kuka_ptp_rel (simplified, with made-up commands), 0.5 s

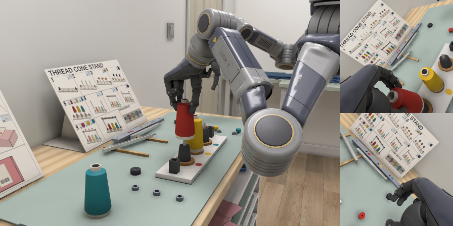R joints 54 71 -75 114 52 -83 41, 486 -174 169, 0 0 -100, 98 19 0, 35, tips 15 22 124, 24 72 126, 6 72 125, -10 40 66, -21 39 59. L joints 63 55 -63 123 58 -93 14, 423 195 176, 0 0 -100, -90 44 0, 36, tips 15 -20 124, 24 -70 125, 7 -71 126, -10 -43 56, -22 -42 51. Torso joints 571. Base. Camera 117 961 372, 40 -88 -25, -91 -42 0

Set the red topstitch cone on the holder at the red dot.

R: GRIP(34.8)
L: PTP_REL {A1 5.39, A2 -8.25, A3 -8.37, A4 -0.10, A5 -8.14, A6 5.07, A7 -5.46}
L: GRIP(21.1)
